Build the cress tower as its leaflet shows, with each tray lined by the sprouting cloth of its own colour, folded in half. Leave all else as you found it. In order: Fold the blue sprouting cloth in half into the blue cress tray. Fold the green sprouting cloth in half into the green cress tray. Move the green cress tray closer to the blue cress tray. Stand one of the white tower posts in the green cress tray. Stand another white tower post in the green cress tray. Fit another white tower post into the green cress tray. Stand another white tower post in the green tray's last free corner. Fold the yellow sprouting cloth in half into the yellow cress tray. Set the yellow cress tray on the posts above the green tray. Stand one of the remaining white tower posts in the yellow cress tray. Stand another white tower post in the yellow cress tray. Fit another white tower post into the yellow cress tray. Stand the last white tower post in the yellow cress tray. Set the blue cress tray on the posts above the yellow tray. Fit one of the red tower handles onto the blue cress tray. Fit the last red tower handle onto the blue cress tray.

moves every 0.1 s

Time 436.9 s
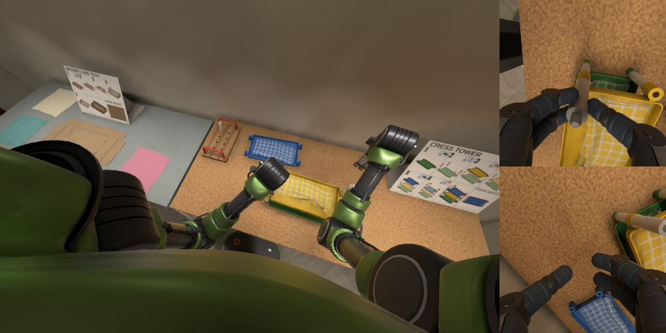C562 R618655335500600500432500427020t500480645i512518646m488518647e572649261 L522664311502600492528507596008t500512645i512487645m488485646e454655261

L499504499
L499504499
L499504499
L499504499
L499504499
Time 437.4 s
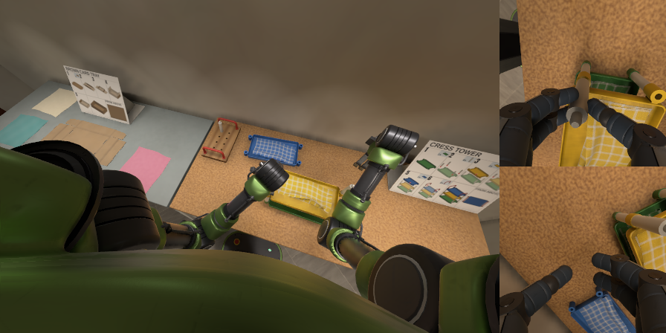C562 R618655335500600500432500427020t500480645i512518646m488518647e572649261 L522666311502600492528507596008t500512645i512487645m488485646e454655260

L499504499
L499504499
Lt500478489i500517492m500525488
Lt500475487i500520491m500527486
Lt500473485i500522490m500529485
hold
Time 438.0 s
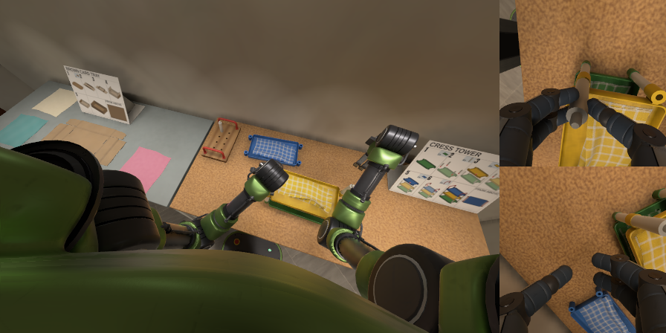C562 R619652338500600500432500427020t500480645i512518646m488518647e573647264 L523664315502600492528507596008t500511645i512488645m488485646e454652264

hold
L499501499
L498499499
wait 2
L499499499t500475487i500520490m500527486
Lt500480491i500515493m500523489
Lt500482492
